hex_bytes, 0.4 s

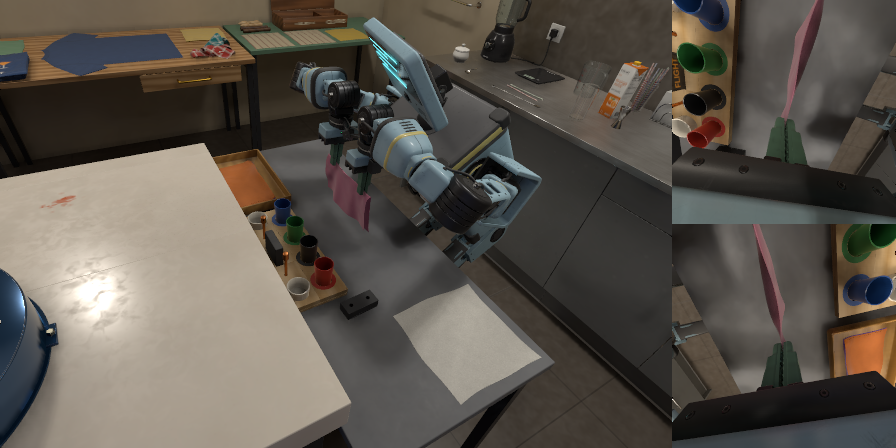R 42 632 1043, -5 100 -1, -87 -5 -48, 2. L 118 631 898, -4 100 -3, 88 5 48, 2. Base. Camera 1604, 5 65 76, 100 -7 0

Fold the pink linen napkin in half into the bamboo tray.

800800800800800800FFF800800800800800800FFF8005F4801
